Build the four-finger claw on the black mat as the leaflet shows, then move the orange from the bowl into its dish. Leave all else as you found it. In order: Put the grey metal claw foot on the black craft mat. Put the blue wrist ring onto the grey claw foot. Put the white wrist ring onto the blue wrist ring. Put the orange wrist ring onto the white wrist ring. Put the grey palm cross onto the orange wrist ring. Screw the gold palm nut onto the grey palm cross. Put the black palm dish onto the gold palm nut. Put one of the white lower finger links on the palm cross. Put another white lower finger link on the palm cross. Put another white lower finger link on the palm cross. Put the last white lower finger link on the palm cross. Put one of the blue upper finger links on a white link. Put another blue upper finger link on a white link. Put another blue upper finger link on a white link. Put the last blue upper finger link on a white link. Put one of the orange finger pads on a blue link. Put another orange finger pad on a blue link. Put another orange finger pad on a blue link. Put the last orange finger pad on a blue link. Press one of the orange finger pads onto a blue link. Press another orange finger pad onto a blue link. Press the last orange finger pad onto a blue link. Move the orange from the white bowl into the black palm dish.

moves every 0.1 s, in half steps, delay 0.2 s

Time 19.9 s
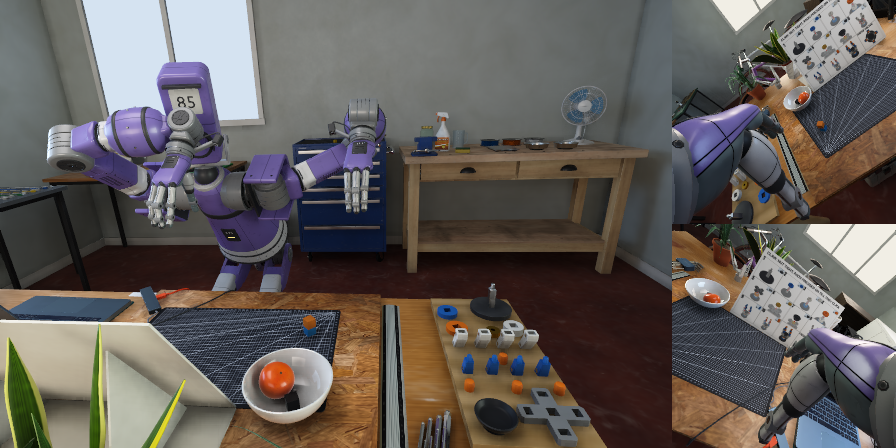C518 R408556449500600500483500401096t515488623i521606624m504606625r487607622e337518473 L509553453500600500517500599096t515512623i521394624m504394625r487393622e518533544

hold
B500501500
B501504501
B503509501
B504513501
B505517502
B506521503
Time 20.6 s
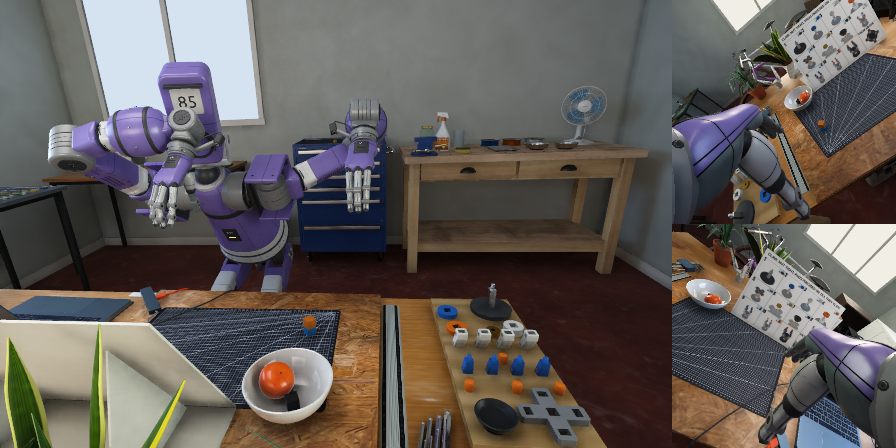C518 R410556448500600500483500401096t515488623i521606624m504606625r487607622e340518471 L512553452500600500517500599096t515512623i521394624m504394625r487393622e521533543

B507525503
B508528503
B509530504
B509532504
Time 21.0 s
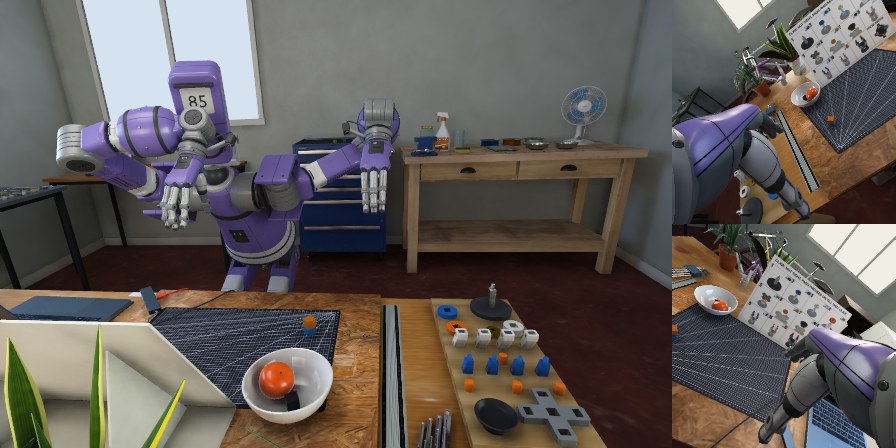C518 R420556444500600500484500401096t515488623i521606624m504606625r487607622e351518466 L522553449500600500516500599096t515512623i521394624m504394625r487393622e531533539

B509534504
B510536505
B511537505
B511537505
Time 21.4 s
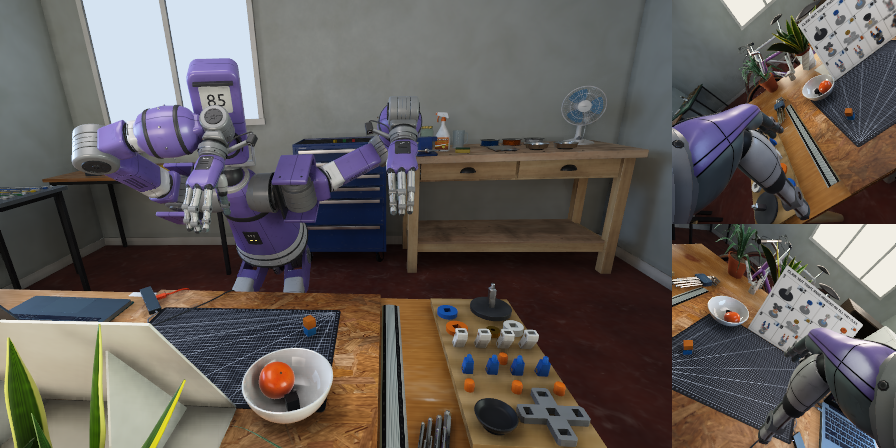C518 R435556438500600500485500401096t515488623i521606624m504606625r487607622e366518458 L537553444500600500515500599096t515512623i521394624m504394625r487393622e546533534

B511538505
B510537505
B510536504
B510534504
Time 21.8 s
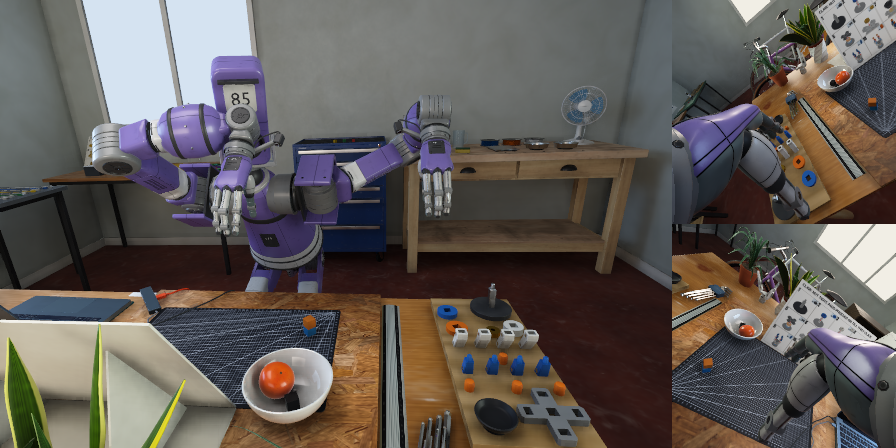C518 R453556430500600500487500401096t515488623i521606624m504606625r487607622e383518450 L554553438500600500513500599096t515512623i521394624m504394625r487393622e561533529

B510533504
B509531504
B507527503
B507524503
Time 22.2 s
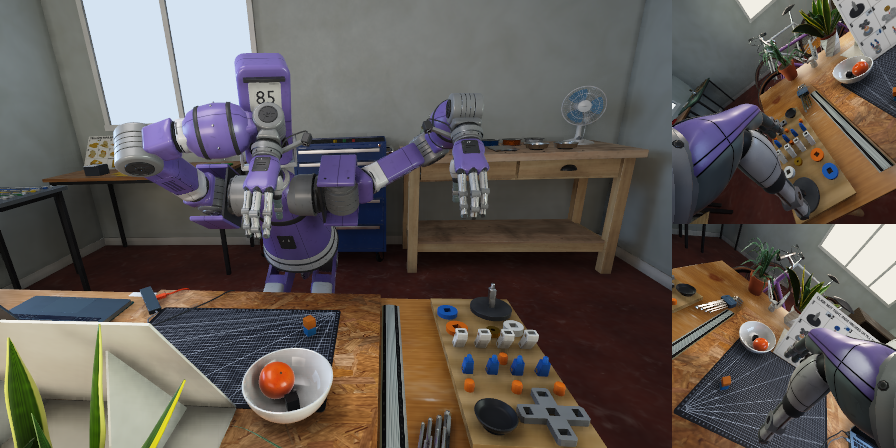C518 R469556424500600500488500401096t515488623i521606624m504606625r487607622e398518443 L570553433500600500512500599096t515512623i521394624m504394625r487393622e575533524

B506521503
B505517502
B504513501
B503509501
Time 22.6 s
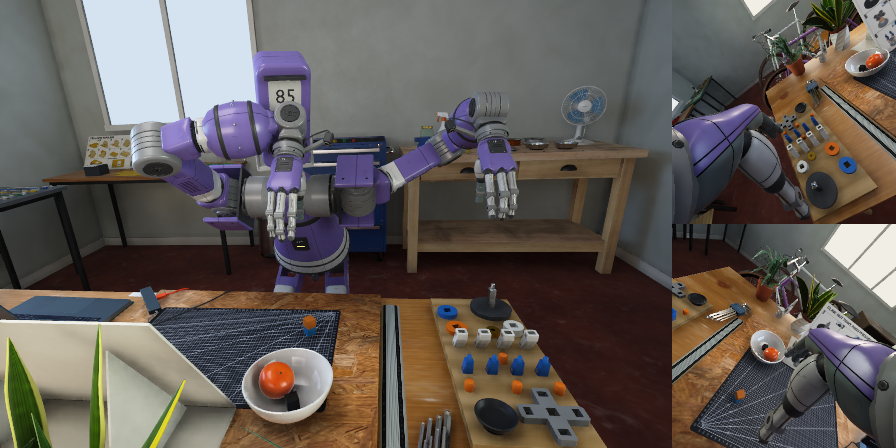C518 R479556420500600500489500401096t515488623i521606624m504606625r487607622e408518439 L580553430500600500511500599096t515512623i521394624m504394625r487393622e584533522

B501504501
hold
hold
hold
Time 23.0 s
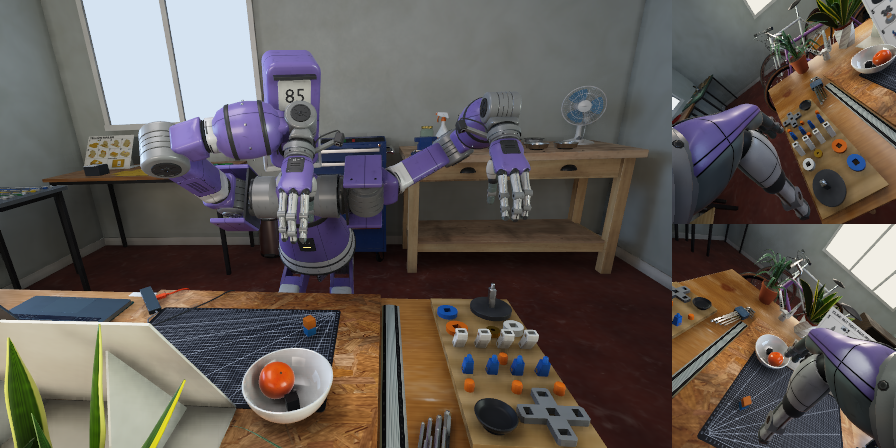C518 R483556419500600500489500401096t515488623i521606624m504606625r487607622e410518438 L584553429500600500511500599096t515512623i521394624m504394625r487393622e587533521

hold
hold
R499492502e501498498 L499492502e503498499
R499478502e503490499 L499478502e507488499
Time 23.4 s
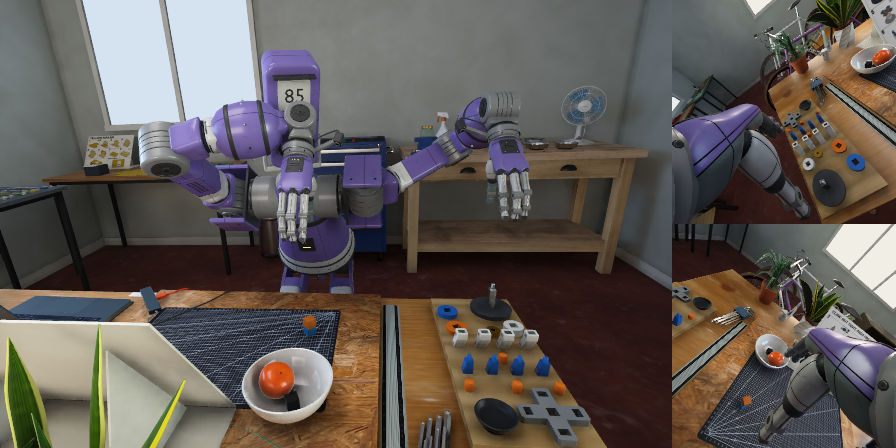C518 R482556419500600500489500401096t515488623i521606624m504606625r487607622e410518438 L583553429500600500511500599096t515512623i521394624m504394625r487393622e587533521

R502466501e504476500 L501466503e509476500
R502454501e503466504 L502456501e509466500
R501446503e503462506 L500448500e509462496
R499450502e502464505 L500450500500500500500e506464497
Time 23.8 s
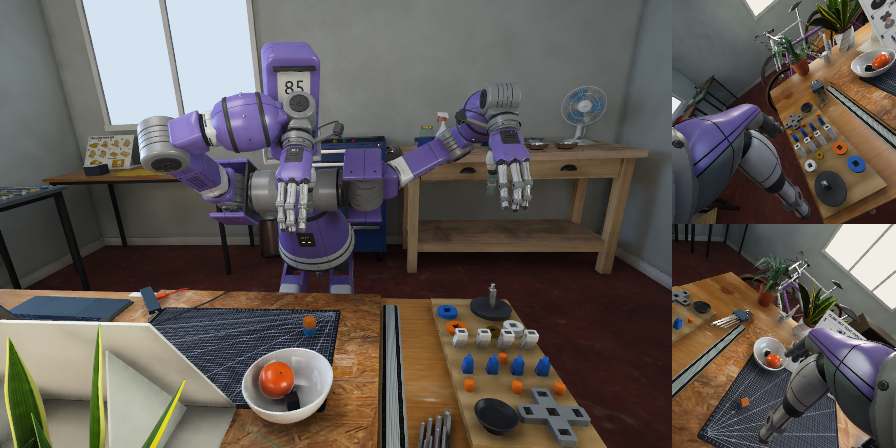C518 R483548419500600500489500401096t515488623i521606624m504606625r487607622e411513438 L583545430500600500511500599096t515512623i521394624m504394625r487393622e588528520

R500458500498500499500e502466505 L500456500e505466498
R501462498e500466504 L500462500e505468498
R501460498e502464505 L500460500e505466498
R500460500e502464505 L501460498e505464498
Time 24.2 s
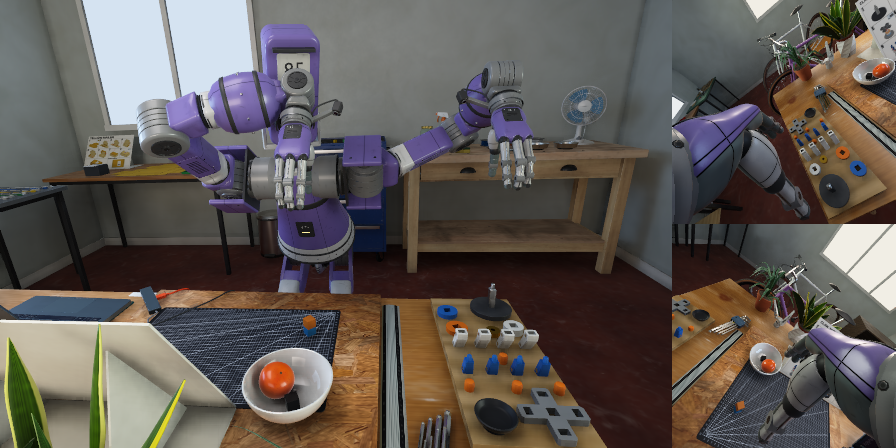C518 R483539419500600499489499401096t515488623i521606624m504606625r487607622e411507439 L583536430500600500511500599096t515512623i521394624m504394625r487393622e590522520

R500464500e500466504 L501464498e505466498
R500462500e500464504 L500460500e504464500
R498458499e502462505 L500458500e505464498
R498458499e502464505 L498460499e505466496
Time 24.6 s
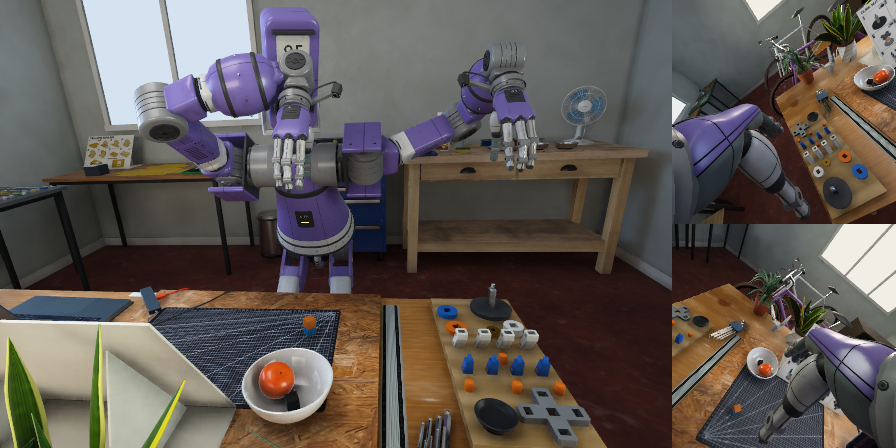C518 R483529419500600499489499401096t515488623i521606624m504606625r487607622e411497441 L583526430500600500511500599096t515512623i521394624m504394625r487393622e591512519

R501462498e503468504 L499462497e505466496
R501472498502500501500e502472501 L501470498e504470500
R501486498e500480500 L501484498e504478502
Re501494498
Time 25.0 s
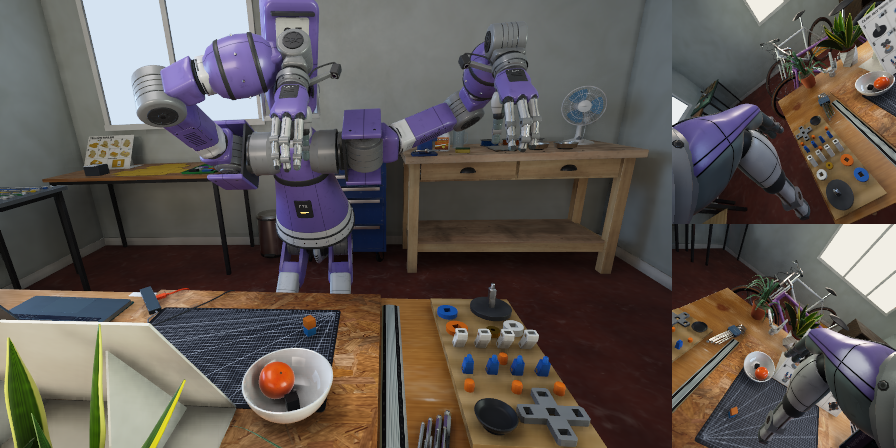C518 R482521419500600500489500401096t515488623i521606624m504606625r487607622e411490442 L583518429500600500511500599096t515512623i521394624m504394625r487393622e592505518

hold
L500500500
hold
hold
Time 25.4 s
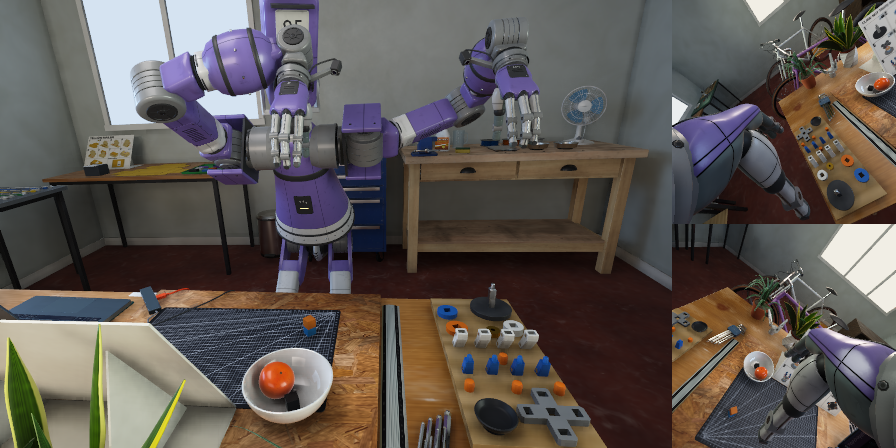C518 R483521419500600500489500401096t515488623i521606624m504606625r487607622e411489441 L583518429500600500511500599096t515512623i521394624m504394625r487393622e592504518

hold
Li501500500r500507501
Li502500500m501500500r500533498
Lm502500500r502561474
Li502500500r502555453
Lr504529450
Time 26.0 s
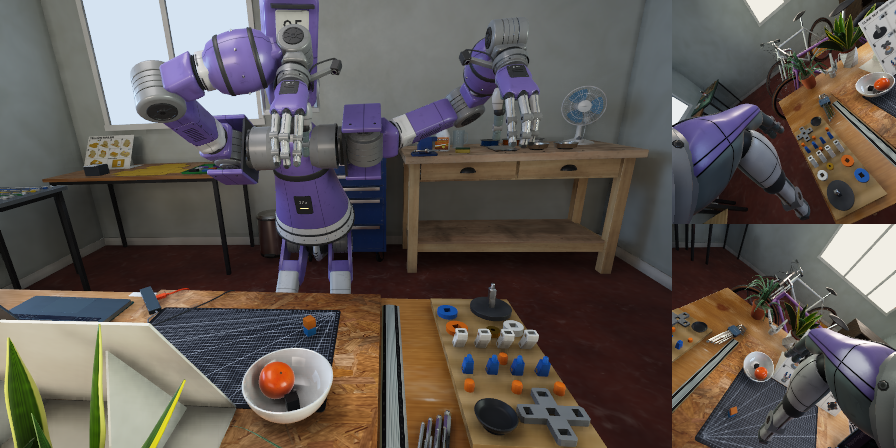C518 R483521419500600500489500401096t515488623i521606624m504606625r487607622e411489441 L583518429500600500511500599096t515512623i523395624m505394625r486430617e592504518

Lr502507473
hold
Lr500500496
Lr500500496
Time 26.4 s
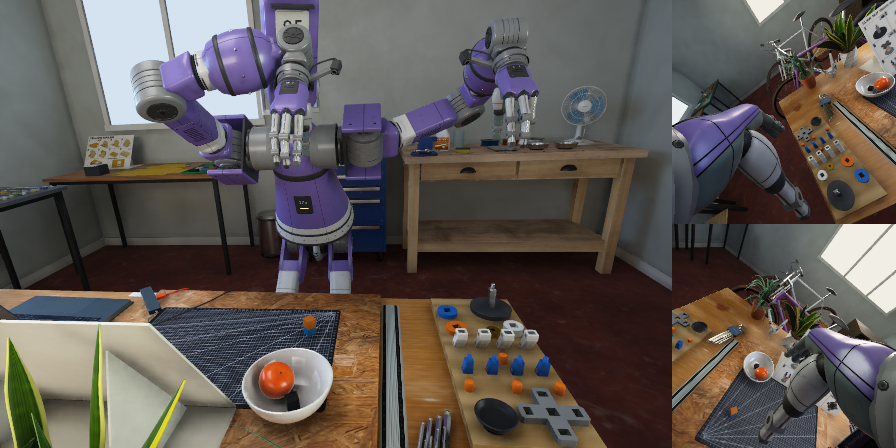C518 R483521419500600500489500401096t515488623i521606624m504606625r487607622e411489441 L583518429500600500511500599096t515512623i524395624m506394625r490460570e592504518

R501502503504498497500
R505508507508496493500
R511514513513496489500e490508497
R518518518517494484500e486510497
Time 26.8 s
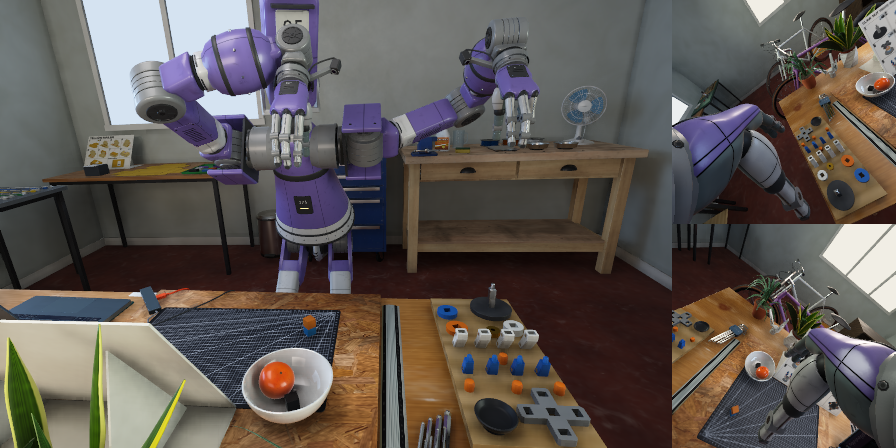C518 R483521419502600502490502401096t515488623i521606624m504606625r487607622e411489441 L583518429500600500511500599096t515512623i524395624m506394625r490460566e592504518

R522520527523492478500e483520493
R527520534529490470500e478530491
R531516543536490465500e475532492
R532510551541490460500e472536492
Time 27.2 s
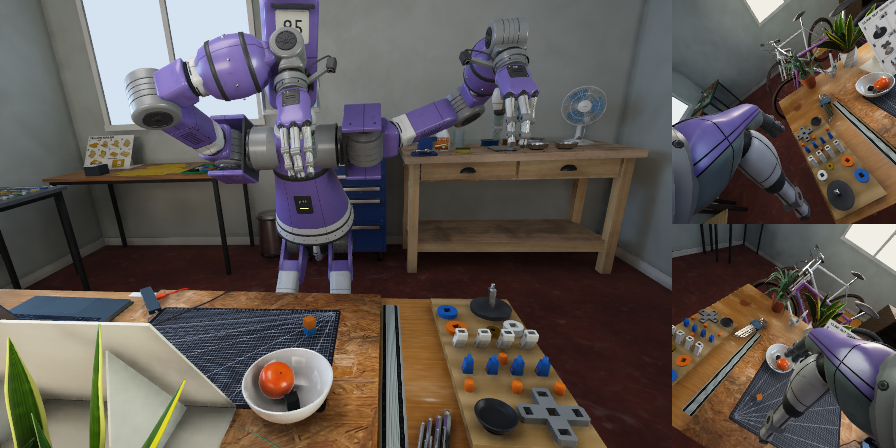C518 R489526426518596520498521402096t515488623i521606624m504606625r487607622e407494440 L583518429500600500511500599096t515512623i524395624m506394625r490460566e592504518

R536500557545492456500e468542492
R535486563553494451500e464544495
R530470563559496447500e461548498
R527450561565500444500e461558498
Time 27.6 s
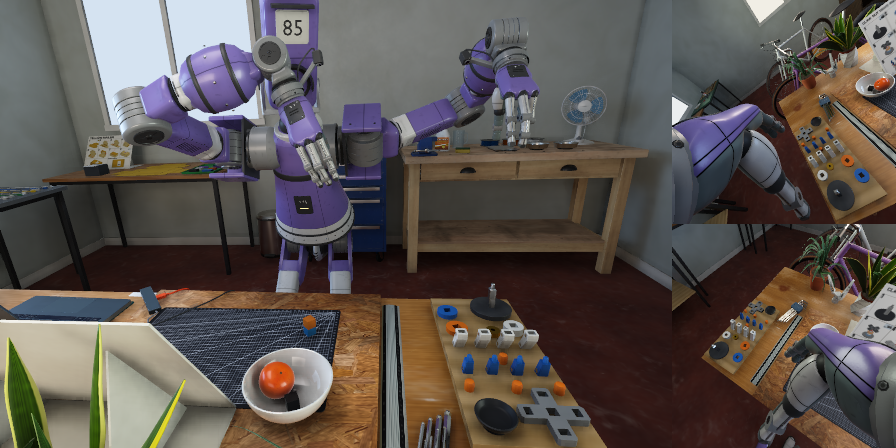C518 R498525440545573551516550415096t515488623i521606624m504606625r487607622e400503438 L583518429500600500511500599096t515512623i524395624m506394625r490460566e592504518

R520430553572504440500e459562501
R508412536578510437500e456564506
R493398514583514437500e451566513
R477392488586518439500e453568516
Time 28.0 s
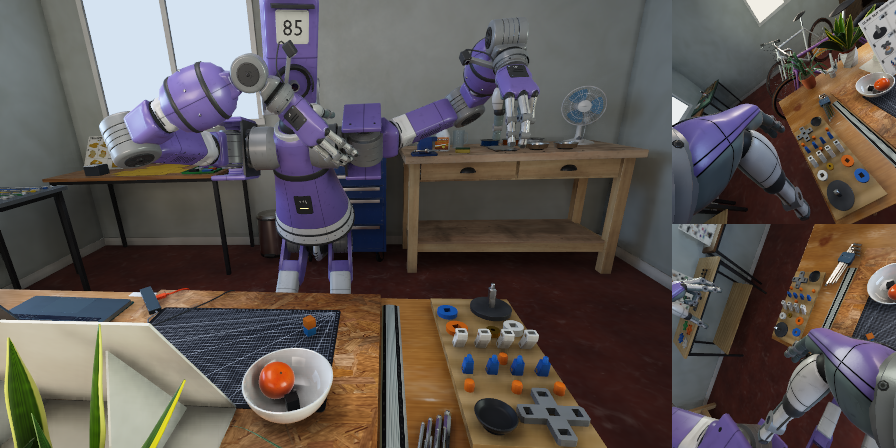C518 R503508452567513573543573447096t515488623i521606624m504606625r487607622e391515439 L583518429500600500511500599096t515512623i524395624m506394625r490460566e592504518

R461390457593522438500e452570522
R444400426599526439500e454570528
R427422399601528445500e453568534
R410448370606532447500e455568539
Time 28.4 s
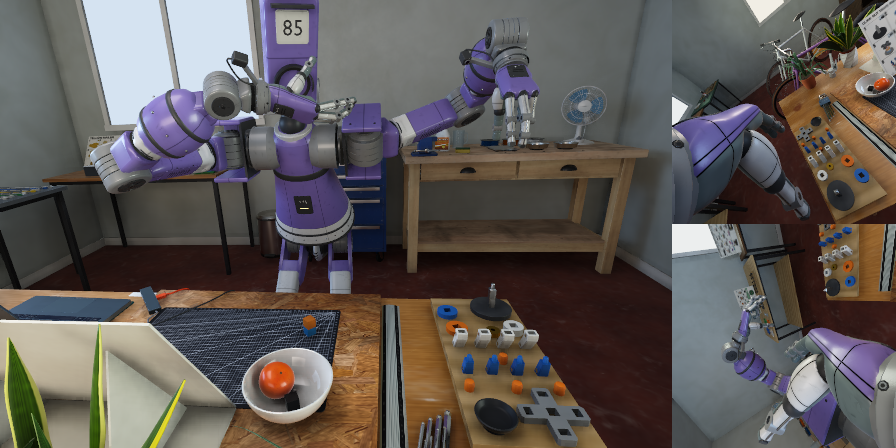C518 R495482443566439544572568487096t515488623i521606624m504606625r487607622e381529444 L583518429500600500511500599096t515512623i524395624m506394625r490460566e592504518

R398486354609536451500e456564545
R391528350609536455500
R385564357611538461500
R384586381609536464500e459536553
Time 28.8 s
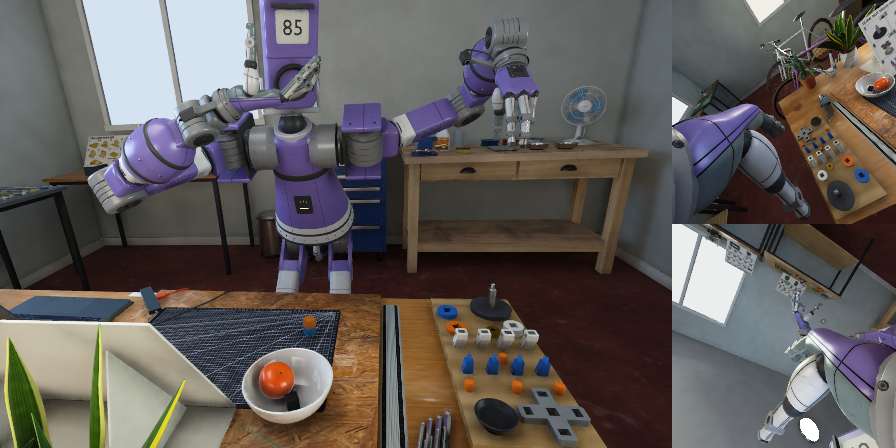C518 R476475415542412476591541508096t515488623i521606624m504606625r487607622e374539451 L583518429500600500511500599096t515512623i524395624m506394625r490460566e592504518

R390590420601532467500e462526552
R400582462592528471500e463508549
R406572494585526472500e464494547
R412570517580526472500e464488547
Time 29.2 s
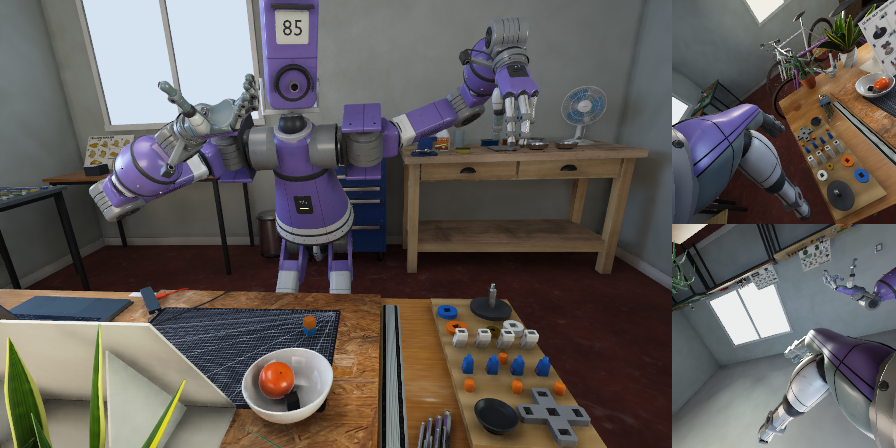C518 R447497390504459409600506502096t515488623i521606624m504606625r487607622e363547465 L583518429500600500511500599096t515512623i524395624m506394625r490460566e592504518

R409582527585530467500e469492547
R405604527591532464500e475506548
R407618523588532460500e482518547
R413618524585532459500e485526546
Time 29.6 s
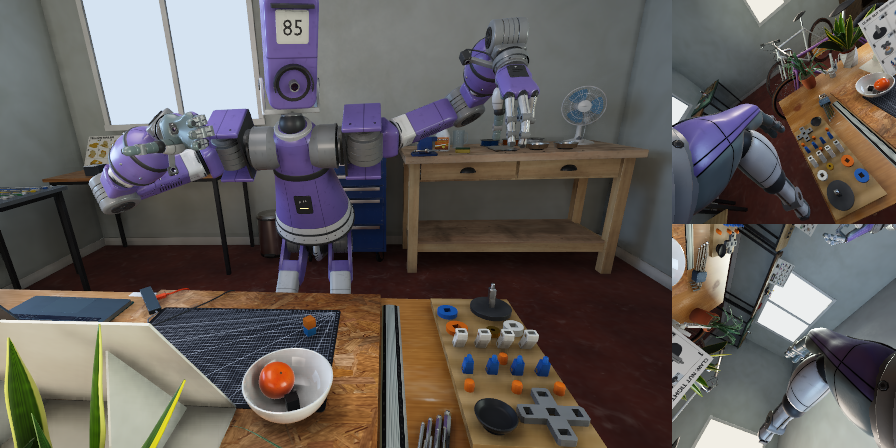C518 R429514394484513402598489482096t515488623i521606624m504606625r487607622e357545473 L583518429500600500511500599096t515512623i524395624m506394625r490460566e592504518

R425604531575530460500e489526542
R436594541569528464500e493522539
R446580546561524469500e494518537
R455568551558522471500e496514534
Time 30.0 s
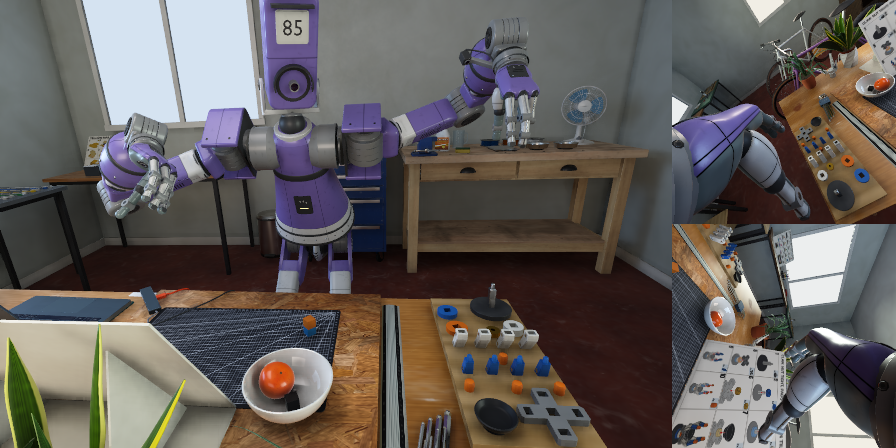C518 R409544403479576438583480448096t515488623i521606624m504606625r487607622e353551486 L583518429500600500511500599096t515512623i524395624m506394625r490460566e592504518

R464554551551520475500e496508529
R470544550547518479500e495506527
R475534548541516483500e497506523
R480524542532512485500e496502521
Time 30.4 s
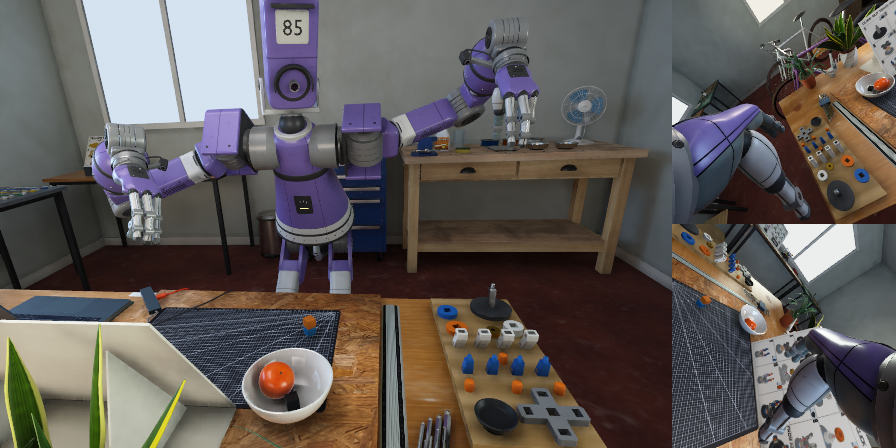C518 R402556415489595471572488432096t515488623i521606624m504606625r487607622e353553492 L583518429500600500511500599096t515512623i524395624m506394625r490460566e592504518

R485518533526510489500e496500516
R488514528523508491500e498500512
R492508520516506495500e498498508
R495504513509504496500
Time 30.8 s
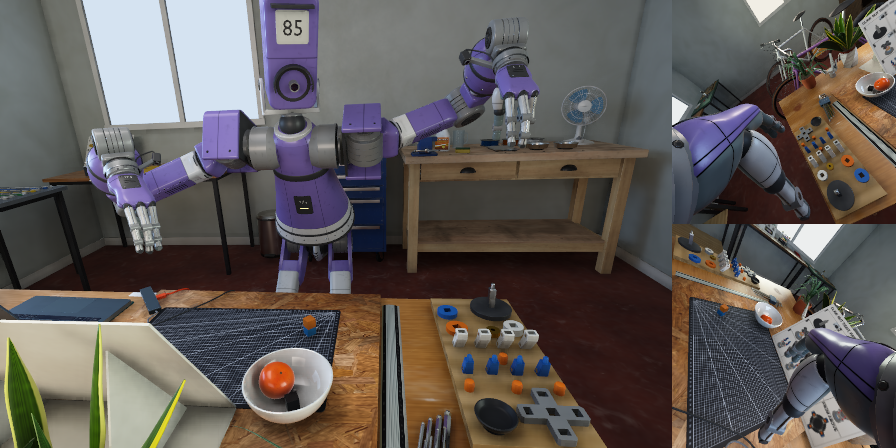C518 R399562425498600496564498424096t515488623i521606624m504606625r487607622e352554498 L583518429500600500511500599096t515512623i524395624m506394625r490460566e592504518

hold
R500502500
hold
hold
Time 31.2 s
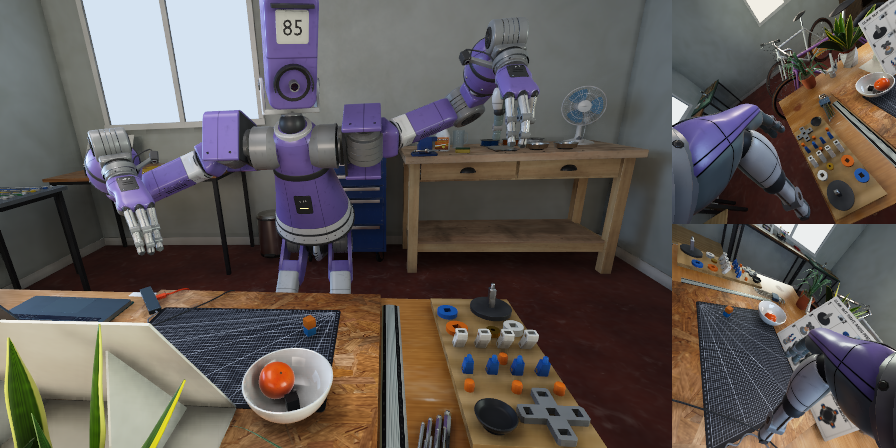C518 R398562427500600500563500422096t515488623i521606624m504606625r487607622e352554499 L583518429500600500511500599096t515512623i524395624m506394625r490460566e592504518

R500506500 L500512500t500499500i500503501m500501500
R500516500 L500526500t500494501i500510501m500507500
R502530501 L500544500t500489501i500514501m500512500
R502540501502500501500 L500562500t500485501i500512500m500512500
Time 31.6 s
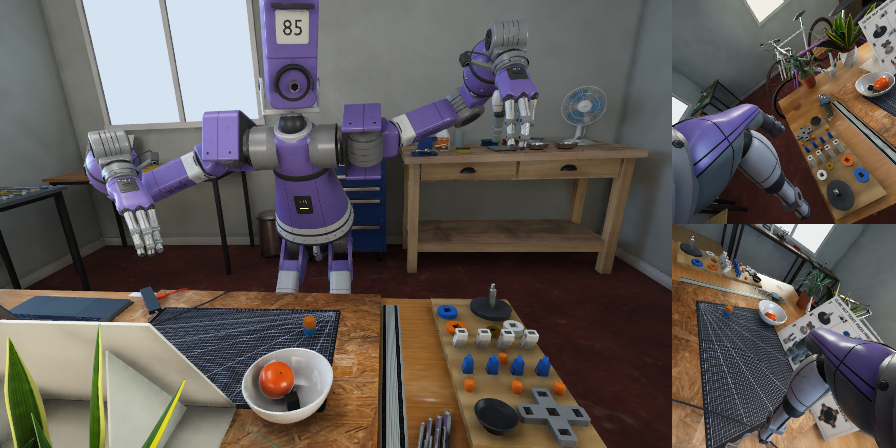C518 R398564427500600500563500422096t515488623i521606624m504606625r487607622e352555499 L583520429500600500511500599096t515510623i524399625m506396625r490460566e592504519

R502544501 L501576498500498500500t500487500i500510500m500512500
R502544501 L501590498t500488500i500511500m500512500
R503532499 L501594498t500487500i500511500m500512500
R500520500499500502500 L501594498t500487500i500511500m500512500
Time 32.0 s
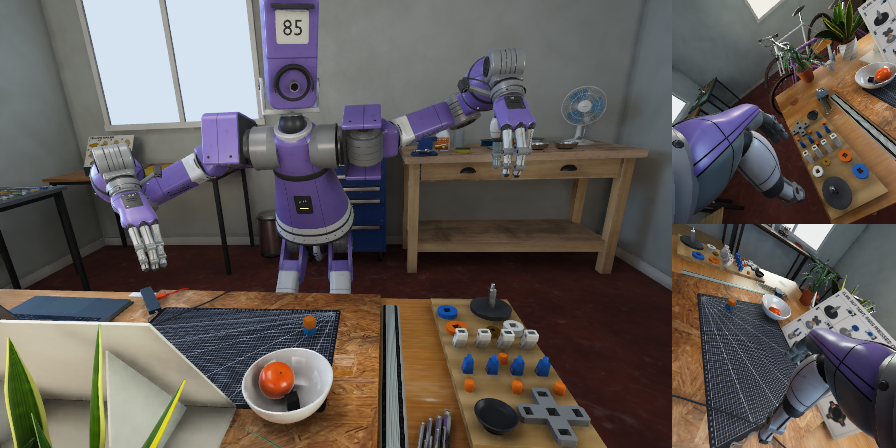C518 R398573427500600501563500422096t515488623i521606624m504606625r487607622e353559503 L584537429500600500510500599065t515494624i524415626m506412625r490460566e591507524

R500510500 L501592498500498500500t500489500i500510500m500512500
L501594498t500492500i500506500m501505500
L501596498t500498500i500504500m501505500
L501594498t500501500m500501500
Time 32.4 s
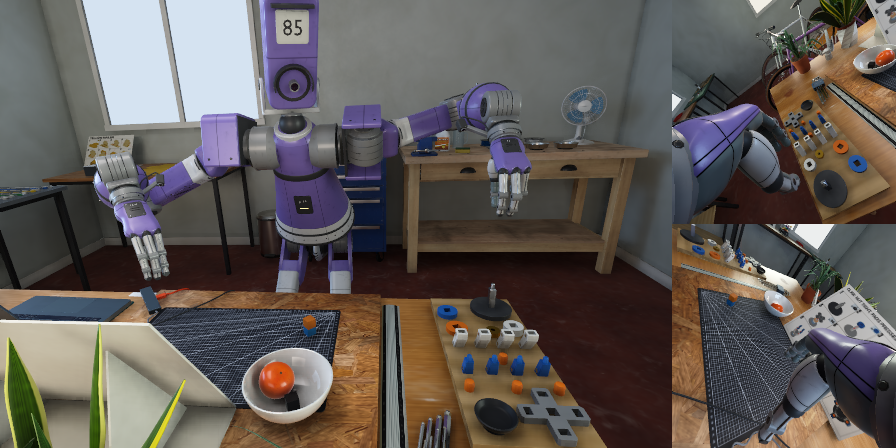C518 R398576427499600500563500422096t515488623i521606624m504606625r487607622e354560504 L584558428499600500509500600038t515480624i524427626m506426625r490460566e591508526

L501594498500498500500t500496499i500504499m500504499r500500499e507510486
L501592498t500499500i500500499m500501500r499500500e510514480
L501582498t500496500i500502500m500502500e510512476
L500568500t500501500i500498500m500500501e508508480
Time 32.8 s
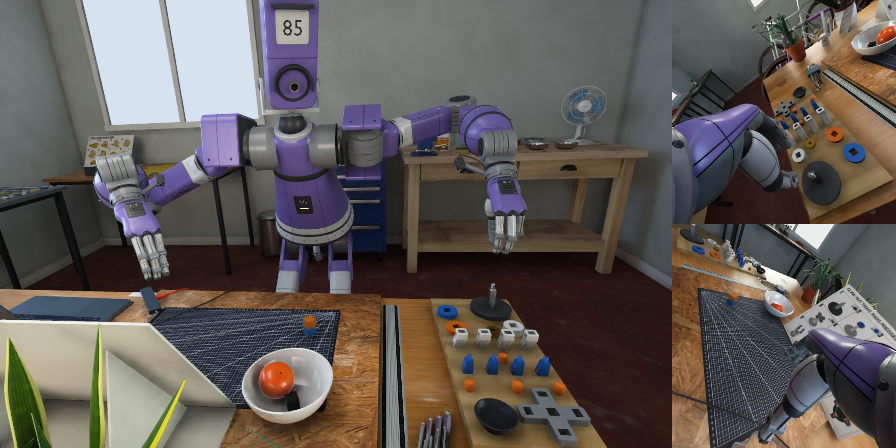C518 R398576427499600500563501422096t515488623i521606624m504606625r487607622e354560504 L584579428499600500508500600032t515477624i524431625m506429625r490460566e592510523

L500548500
L500530500t500501500r501500500
L500516500
L500504500
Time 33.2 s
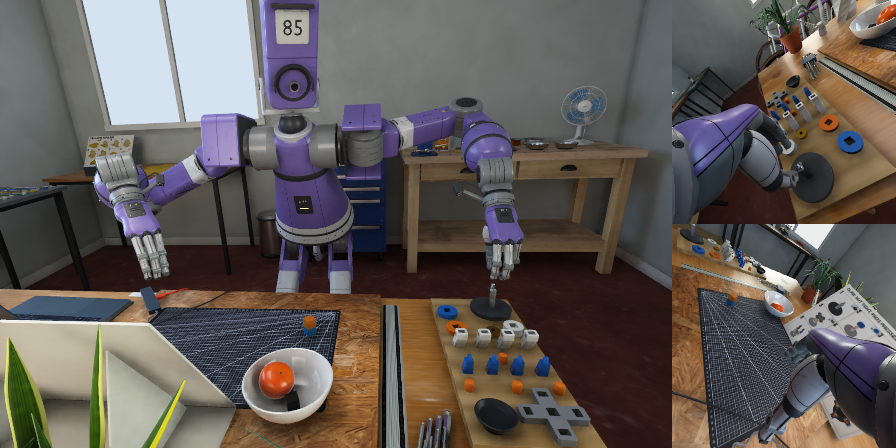C518 R398576427499600500563501422096t515488623i521606624m504606625r487607622e354560504 L584590428499600500508500600034t515478624i524429625m506429626r490460566e594512519

hold
hold
L501506498
L501514498501500498500
L501526498
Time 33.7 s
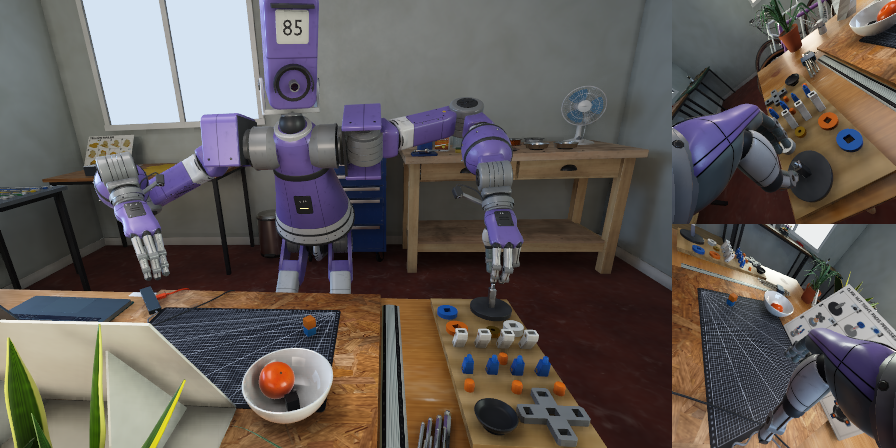C518 R398576427499600500563501422096t515488623i521606624m504606625r487607622e354560504 L584591428499600500508500600034t515478624i524429625m506429626r490460566e594512519

L501534498500502500500
L501538498498502499500
L500536500
L502524501
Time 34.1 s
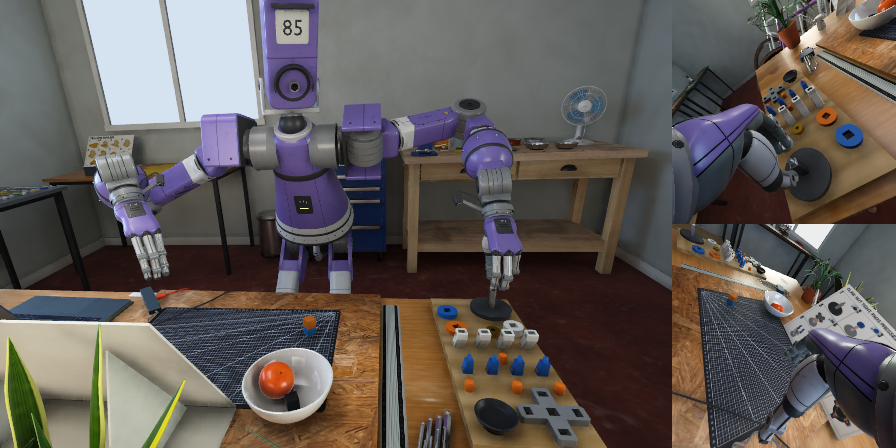C518 R398576427499600500563501422096t515488623i521606624m504606625r487607622e354560504 L584597427500600500509500600034t515478624i524429625m506429626r490460566e595513515

L500514500
hold
hold
hold
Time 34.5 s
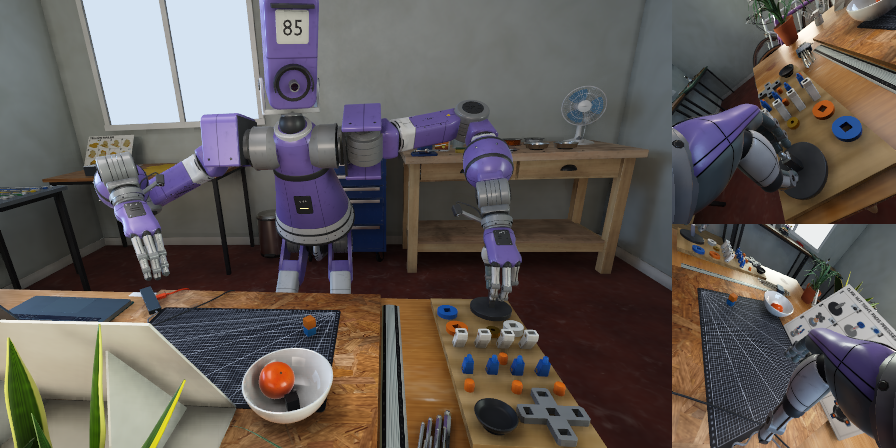C518 R398576427499600500563501422096t515488623i521606624m504606625r487607622e354560504 L584602427500600500509500600034t515478624i524429625m506429626r490460566e596514514

Lt500498500i500501500m500504499
Lt500495500i500504500m500506499
hold
Lt500496500i500503500m500505500
Lt500496500i500503500m500504500
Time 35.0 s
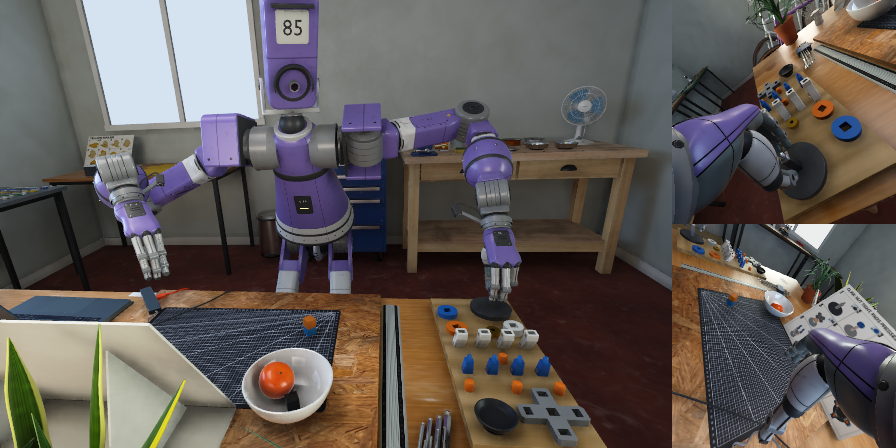C518 R398576427499600500563501422096t515488623i521606624m504606625r487607622e354560504 L584602427500600500509500600027t515475624i524431625m506433625r490460566e596514514

Li500503500m500504500
Lt500496500i500504500m500505500
Lt500496500i500503500m500504500
Li500504500m500505500
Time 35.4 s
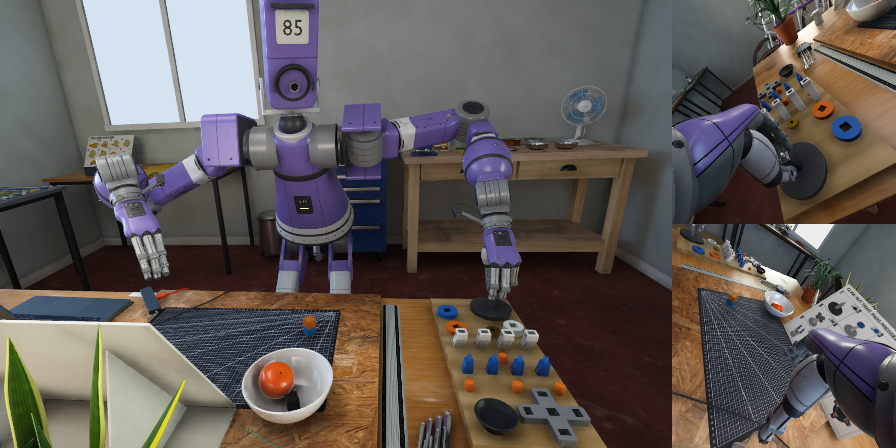C518 R398576427499600500563501422096t515488623i521606624m504606625r487607622e354560504 L584602427501600500509500600019t515470624i524435625m506438625r490460566e596514514

Lt500496500i500504500m500505500
Lt500496500m499500500
Lt500501500i500504501m500499500
hold
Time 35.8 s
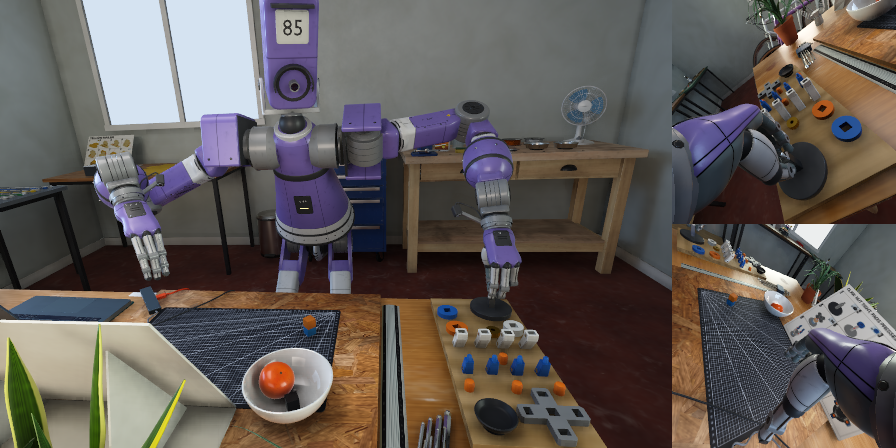C518 R398576427499600500563501422096t515488623i521606624m504606625r487607622e354560504 L584602427501600500509500600011t515467625i524440625m507442626r490460566e596514514

Lt500495499i499501500m500503499
Lt501487496i499504497m500507497r500499498
Lt501484495i499505497m499508497r500500497
Li499506497
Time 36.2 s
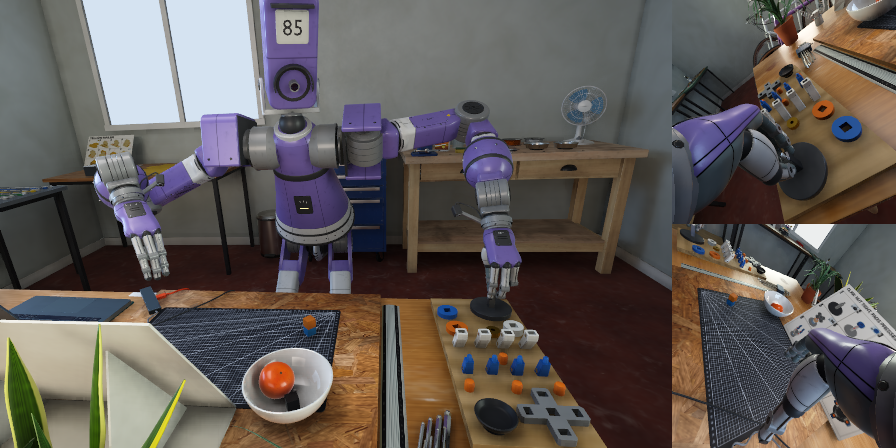C518 R398576427499600500563501422096t515488623i521606624m504606625r487607622e354560504 L584601427500600500509500600010t515467624i524441626m506442625r490460566e596514514

L500496500r500500497
L498490499m500506497r500500497
L492480494500502500500t501486496i499507498r500500497
L480470487500504500500t501485495i498509497m500507497r500500497
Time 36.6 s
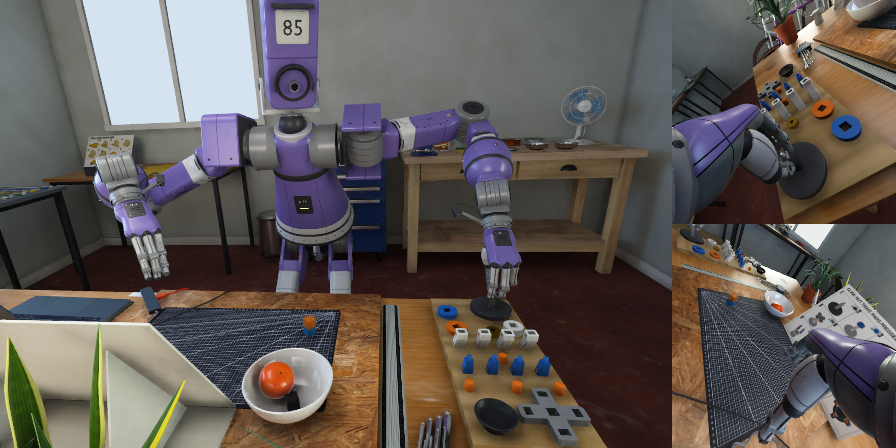C518 R399576427499600500563501422096t515488623i521606624m504606625r487607622e354560504 L584601427501600500509500600007t515465624i524440625m505444625r490460562e596514514

L461466480500506500500t502484494i498511496e502508496
L442464472500508500500t503484494m500506497r500499497e505516487
L425468466500512500500t503483494i498512496e508518472
L412474461500514500500
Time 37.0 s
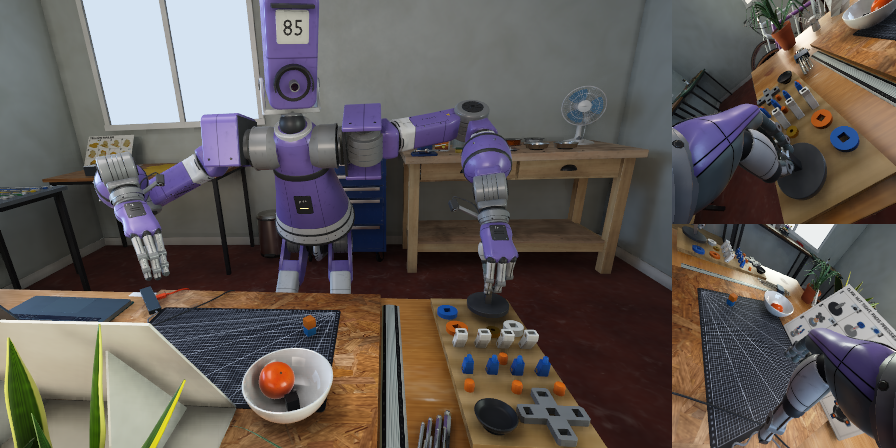C518 R399576427499600500563501422096t515488623i521606624m504606625r487607622e354560504 L578596424501600500513500599004t514462624i524440625m506446624r490460559e596515513

L408480461499514502500r499499499
L404480463499514502500
L404482468500514500500
L402484471500514500500t503482493i497513495m500506498r500499499
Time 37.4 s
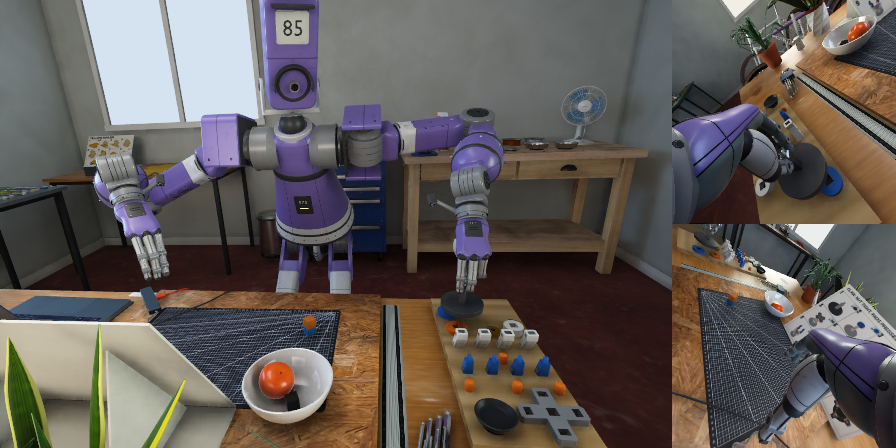C518 R398576427499600500563501422096t515488623i521606624m504606625r487607622e354561504 L559591416500600500523500597004t514462624i525440625m506446624r490458557e598520501

L403486474499514502500
L402486476499516502500
L403486479500516500500
L402488480500514500500
